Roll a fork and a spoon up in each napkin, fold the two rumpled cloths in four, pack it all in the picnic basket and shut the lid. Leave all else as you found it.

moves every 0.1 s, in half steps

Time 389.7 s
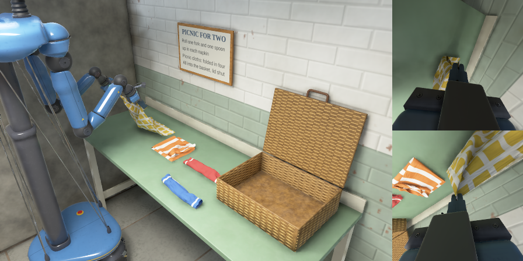C528 R417678665542582539464476590002e349675594 L362685730543582538558443558003e278675672

R461534462491500509500 L461532466492500511500
R461534462491502509500 L462530468492500511500
R463532464490502511500 L464530470490500511500
R463530464490500511500 L462530468490498513500
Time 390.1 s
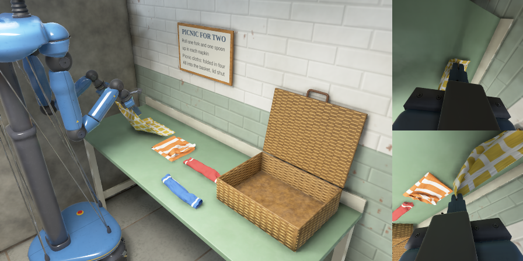C528 R409686657535588533466479592002e343676588 L354691723536587532562451561003e272676668

R463532464488500510500 L462528468490498513500
R463532464488500510500 L462528468490500513500
R463530464488500510500 L462528468490500511500
R463530464488502510500 L462530468490500511500
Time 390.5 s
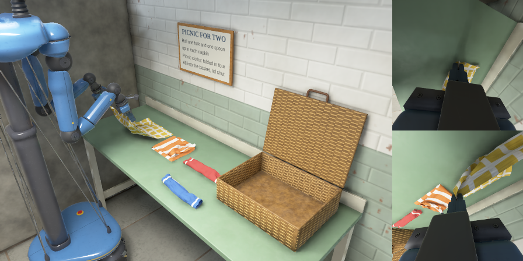C528 R402692651529592527467483593002e338675582 L347697717530592527565460564003e266676665

R461530464490502511500 L464530468490500513500
R461532464490500511500 L464528468490500513500
R463532464488500510500 L462528468490500513500
R463530464488500510500 L462528468490498511500
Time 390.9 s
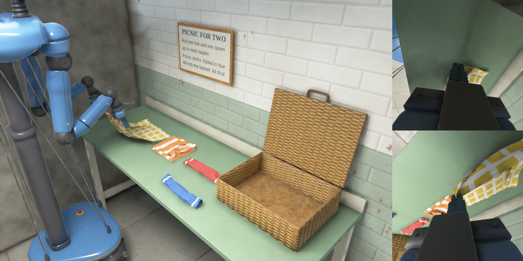C528 R394699643522596520469488594002e333674576 L340703710522596520568471567003e261675663

R463530464490500511500 L462528468490498511500
R464526466490500511500 L466524471490500511500
R470522471491500509500 L471520476493500509500
R481516481493500505500 L480514483495500507500
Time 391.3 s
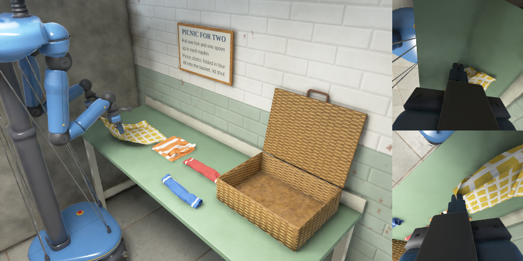C528 R386705636514598514469491595002e329673571 L333709704515598513570480569003e256674660

R488510488495502503500 L487510490497500506500
hold
L496502499
hold
hold
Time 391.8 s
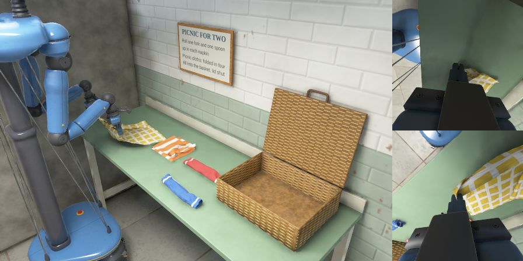C528 R385706635513598512470492595002e328673570 L331710702513598512570482569003e255674660

hold
hold
R500500498 L498500500500504502500
R498502498 L498502500500508502500
R496504497498498500500 L496504499501514504500
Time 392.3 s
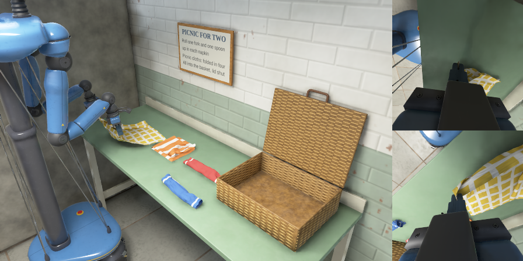C528 R385706635513598512470492595002e328673570 L331710702513599511572483567003e256674660

R496506497 L494506497501520506500
R497508495498498502500 L494508497501526508500
R495510495 L494508497501530508500
R494510497498500502500 L495510495501532508500
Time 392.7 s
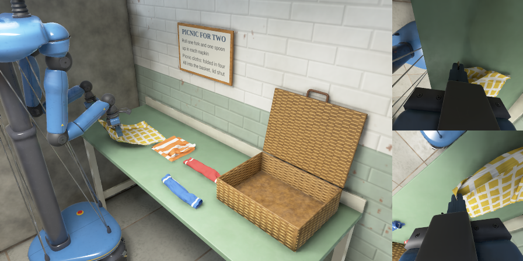C528 R384708634511599511468493595002e327672569 L330712701510599510584486552003e256674660

R494510497496498501500 L493510495501532508500
R494510497 L493510495503532508500
R495510495 L495510495503530508500
R495510495498498500500 L494510497501530508500
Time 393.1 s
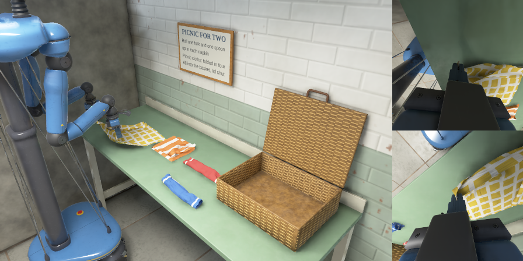C528 R382711634510599510468494594002e327672568 L329715700506599509595491530003e256674660

R494510497498498502500 L494508497501532508500
R494510497498498502500 L495510495501532508500
R494510497 L495510495501532506500
R494510497498498500500 L494510497499532506500
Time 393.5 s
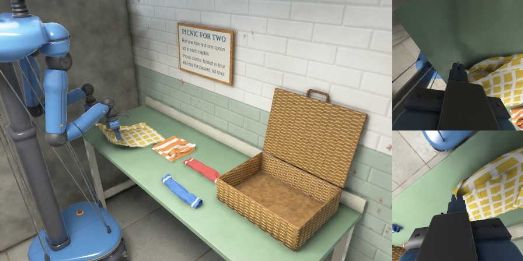C528 R381713633509599509466495594002e327672567 L328717699503600508600497506003e256674661

R496510497498498502500 L494510497499532506500
R496510497498498502500 L496510497499530504500
R496510497 L496512497498532502500
R497510495498498500500 L494512497498532502500
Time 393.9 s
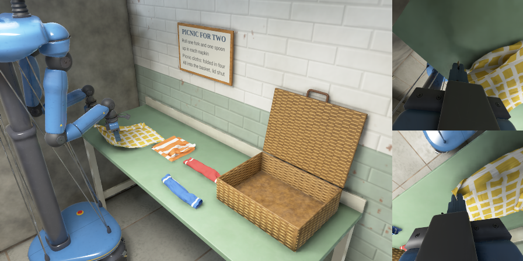C528 R380716633508599508465496593002e326672567 L327719698502600506598499481003e256674660

R497510495498498502500 L495512495498532502500
R494512497498498502500 L495512495498532502500
R496512497 L494512497498532502500
R497510495498498500500 L496512497497532504500
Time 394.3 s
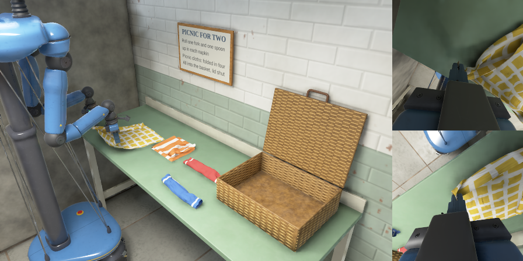C528 R379718632507600507463496593002e326672566 L326722697502600504592500461003e254674659

R497510495498498502500 L496512497497532504500
R496512497498498502500 L496510497498532502500
R496512497 L494510497498530502500
R494510497498498500500 L494510497498528502500
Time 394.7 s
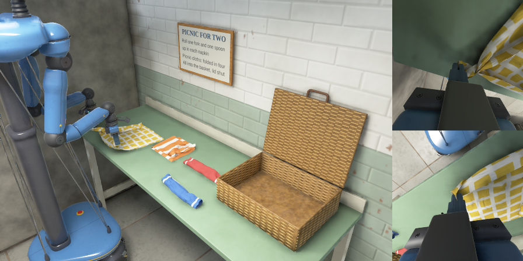C528 R378721632506600506462497592002e326671566 L326724697501600502579500439003e255674659

R496508497 L496508497498524502500
R498504500498500502500 L498506498498518502500
R498502500 L498504498500510502500
L498502498500504500500
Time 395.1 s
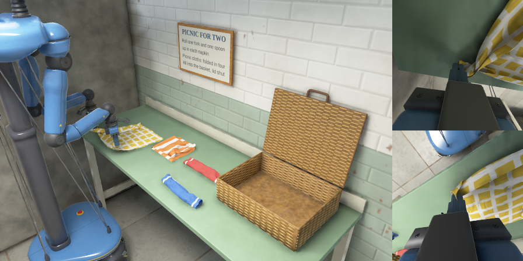C528 R378722632505600505461498592002e326671566 L325726696500600500569500427003e255674659

R500500500500498500500 L500500500
hold
hold
hold
hold
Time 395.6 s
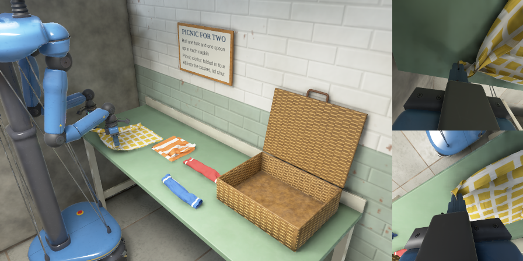C528 R378722632505600505461498592002e326671566 L325726696500600500568500427003e254674659

L500498500500498500500
L500496500500492500500
L502496500500484500500
L504494501500478500500
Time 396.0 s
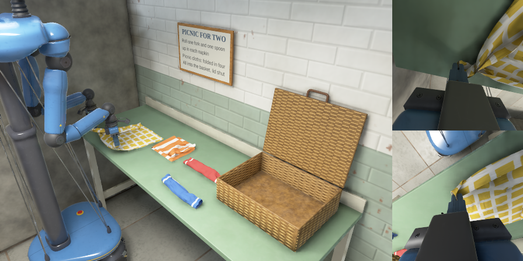C528 R378722632505600505461498592002e326671566 L325726696500600500573500431003e255674659

L504492501500472500500
L506490503500466500500
L506490503500464500500
L506490503500466500500
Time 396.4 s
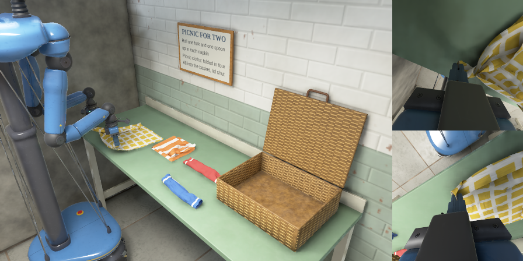C528 R378722632505600505461498592002e326671566 L326724697500600500589500454003e256674660

L504490503500466500500
L504490503500464500500
L504492503500464500500
L506492501500466500500
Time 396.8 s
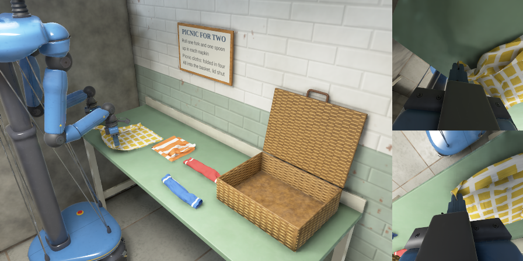C528 R378722632505600505461498592002e326671566 L327722697500600500598500480003e257674660

L506490501500466500500
L504490503500464500500
L504494503500464500500
L504496501500466500500
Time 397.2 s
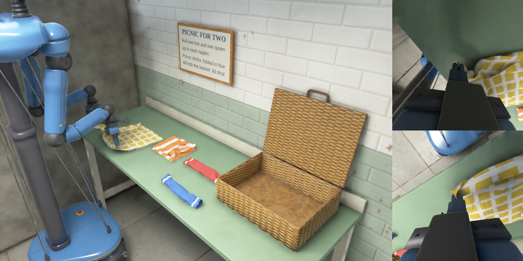C528 R378722632505600505461498592002e326671566 L328720698500600500600500507003e258675661

L500498500500466500500
L500500500500464500500
L500502500500464500500
L500502500500466500500
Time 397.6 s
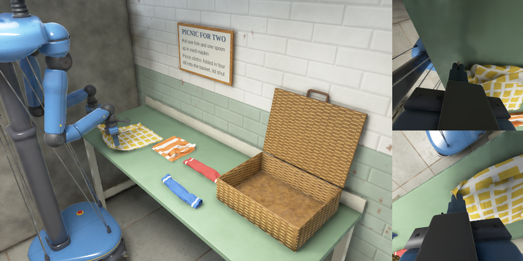C528 R378722632505600505461498592002e326671566 L328720698500600500594500534003e259675661

L500502500500466500500
L500502500500466500500
L500500500500466500500
L498500500500464500500
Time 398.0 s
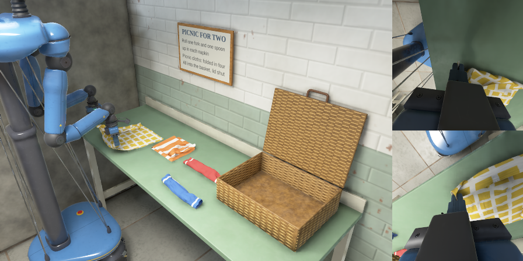C528 R378722632505600505461498592002e326671566 L328721698500600500582500557003e259675661

L498502500500464500500
L500502500500466500500
L500504500500466500500
L498506500500466500500
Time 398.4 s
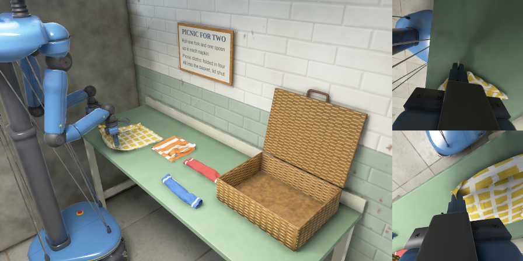C528 R378722632505600505461498592002e326671566 L328721698500600500563500577003e258675661

L496510499500464500500
L496512497500464500500
L496514497500466500500
L496516497500466500500
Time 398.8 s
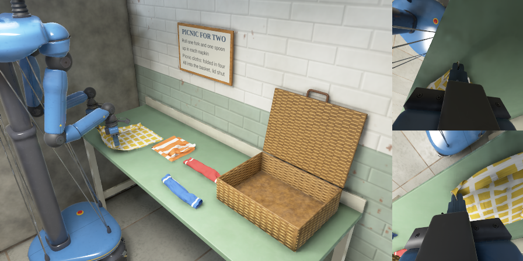C528 R378722632505600505461498592002e326671566 L327724697500600500540500592003e257674661

L494516497500464500500
L494516497502466500500
L494516497500466500500
L494516497500464500500
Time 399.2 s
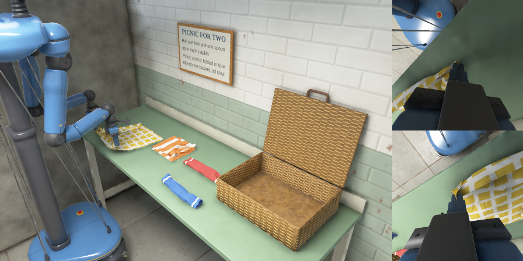C528 R378722632505600505461498592002e326671566 L326728697500600500514500599003e256674660

L494516497500464500500
L494516497500466500500
L496514499500470500500
L498512500500474500500
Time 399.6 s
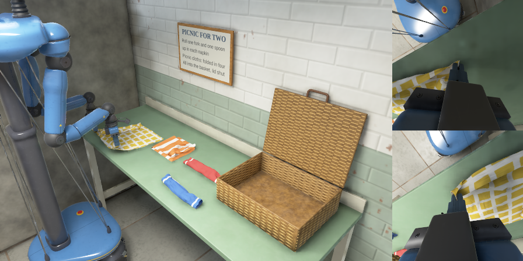C528 R378722632505600505461498592002e326671566 L325732696500600500489500599003e255674659

L498508498500482500500
L498504498500490500500
hold
L500500500500498500500
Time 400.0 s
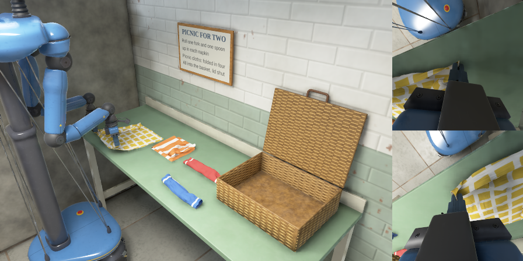C528 R378722632505600505461498592002e326671566 L325732696500600500482500598003e254674659

hold
hold
L500500500500500500510
L500500500500500500507
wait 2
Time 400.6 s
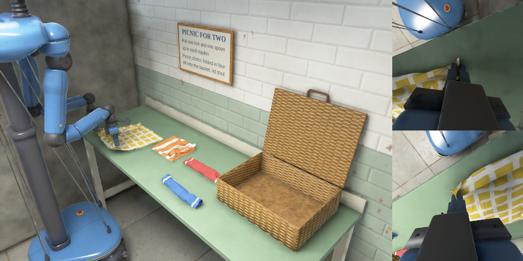C528 R378722632505600505461498592002e326671566 L325733696500600500482500598009e254674659

hold
hold
L500500500500500500511
hold
hold
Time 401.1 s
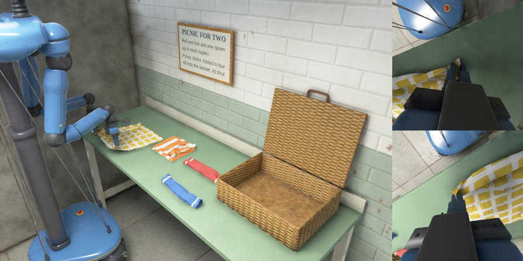C528 R378722632505600505461498592002e326671566 L325733696500600500482500598012e254674659

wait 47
L500500500500500500510
hold
hold
hold
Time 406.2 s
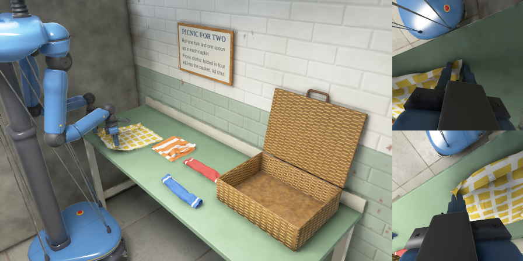C528 R378722632505600505461498592002e326671566 L325733696500600500482500598030e254674659

hold
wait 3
L498490502500502500503
L498480502500506500507
L496466501500510500500
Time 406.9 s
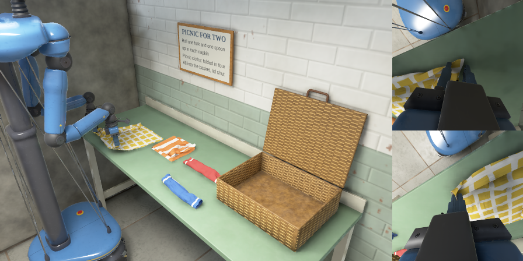C528 R378722632505600505461498592002e326671566 L325731696500600500484500599030e254674659

L493454503500516500510
L491444505500522500500
L491440507500526500500
L491446505500524500500
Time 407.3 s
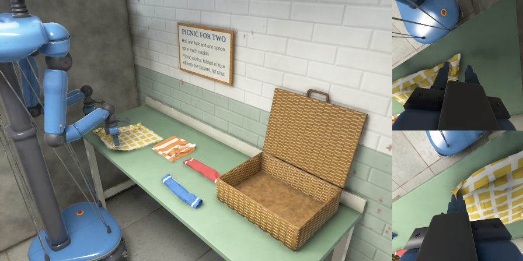C528 R378722631505600505461498592002e326671566 L323719697500600500500500600040e254674658

L492456503500522502500
L493470503500516502500
L495480503500510500500
hold
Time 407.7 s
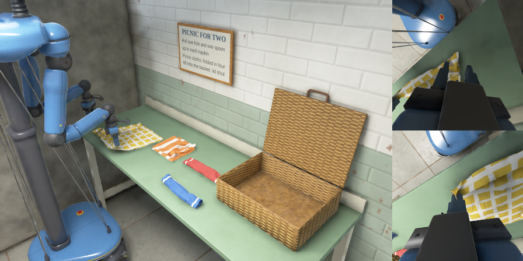C528 R378722632505600505461498592002e326671566 L321711698500600500513500599040e255674659

L500498500
hold
hold
L503504496500504500497
L507508493500510500489
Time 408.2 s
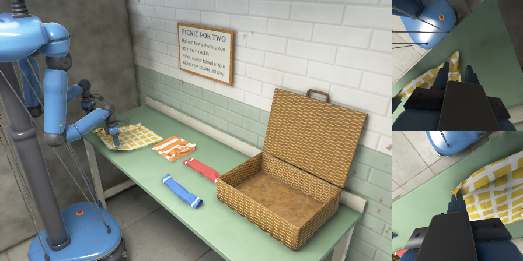C528 R378722632505600505461498592002e326671566 L322711698500600500513500599040e255674659

L512514490500518500500
L516520486500526500481
L518524485500530500500
L519524483500530500491
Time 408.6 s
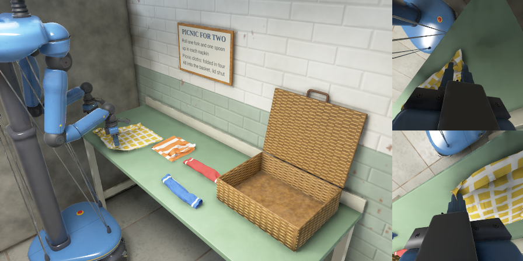C528 R378722632505600505461498592002e326671566 L325716695500600500532500595021e255674660

L519524481500530500500
L519524481500532500495
L519526483500532500500
L518530485500530500500
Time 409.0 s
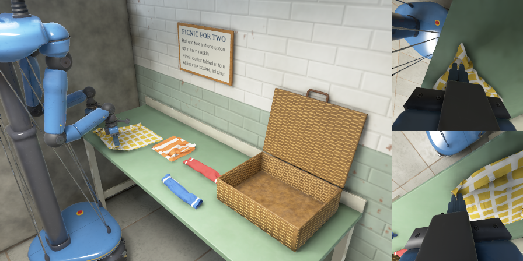C528 R378722631505600505461498592002e326671566 L329721691499600500554500584005e256674662

L514536484500530500500
L512540486500528498500
L509538491500520498500
L505532497498510500504
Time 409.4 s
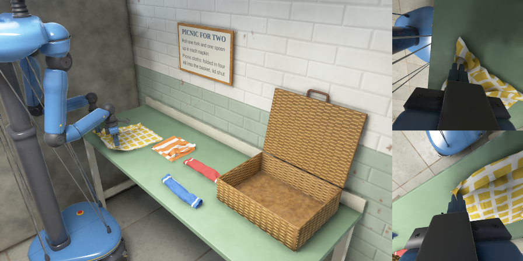C528 R378722632505600505461498592002e326671566 L332730688500600501570500572005e256674663

L500526500498504500504
L495520503500502500504
L493514509500500500497
L488508512500500500497
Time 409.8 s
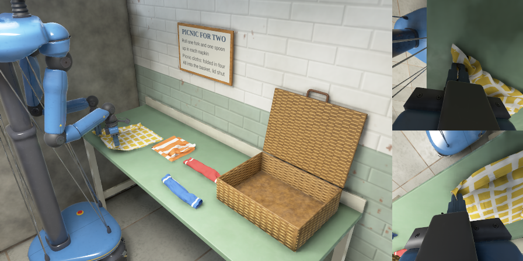C528 R378722632505600505461498592002e326671566 L332735689499600500571500570006e256674663

L486502514
L484500516500500500506
L481500517
L481500519
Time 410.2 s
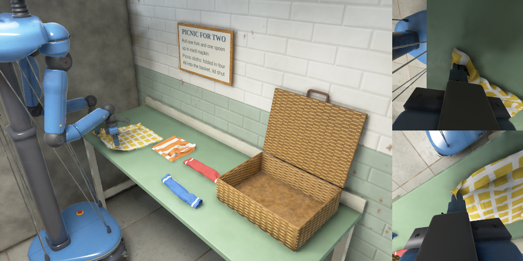C528 R378722632505600505461498592002e326671566 L328735692500600500571501570002e255674661

L483500522
L483498522
L481498519
L479500519
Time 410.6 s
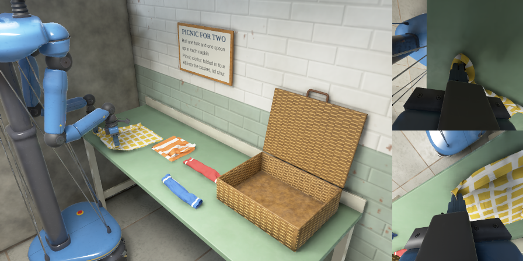C528 R378722632505600505461498592002e326671566 L324735696500600500571500570002e254674658

L479500521
L481500521
L481500519
L481500519
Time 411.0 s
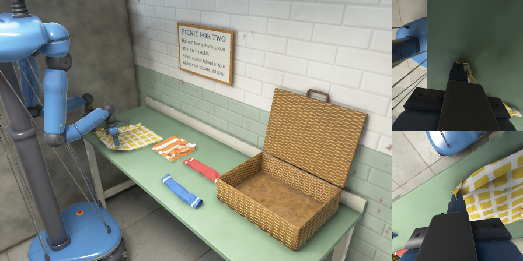C528 R378722632505600505461498592002e326671566 L319735701500600500571500570002e254673656

L481500521
L481498521
L481498519
L481500519
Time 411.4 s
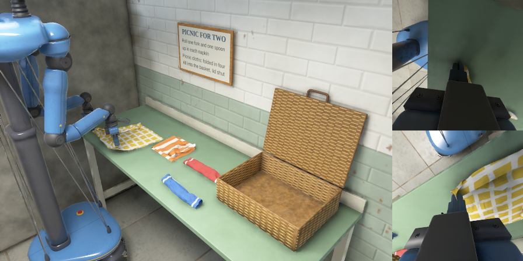C528 R378722632505600505461498592002e326671566 L315735706500600500571501570002e255673654

L481498519
L481492517502500500508
L486482516
L490472511500500500519
